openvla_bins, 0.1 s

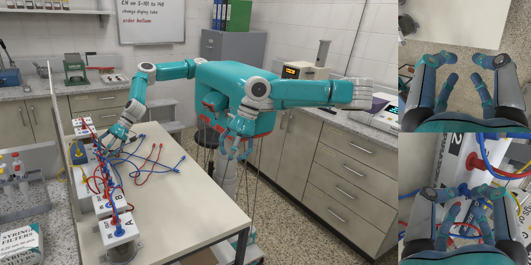R -384 79 1049, -54 83 -11, -80 -55 -23, 31, tips 0 -21 122, 21 0 122, 0 23 122, -18 0 121. L 102 68 793, -30 91 27, 24 -21 95, 34, tips 0 24 123, 23 0 123, 0 -24 123, -23 0 123. Base. Camera 649, 4 -90 -44

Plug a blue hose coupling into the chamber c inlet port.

136 115 129 128 128 128 69 128 128 128 128 128 128 128 128 128 128 128 128 128 128 128 128 128 128 70 128 128 128 128 128 128 128 128 128 128 128 128 128 128 128
